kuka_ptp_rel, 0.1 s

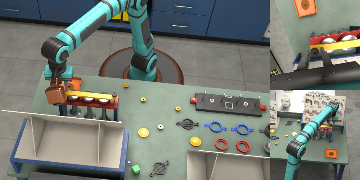R joints 34 11 78 0 90 -33, 648 -400 219, 0 0 -100, 2 100 0, 33. Camera 1609 -147 1374, -64 4 -77, 0 100 5

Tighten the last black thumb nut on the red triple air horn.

PTP_REL {A1 0.03, A2 -0.03, A3 0.04, A4 0.10, A5 -0.10, A6 -11.74}
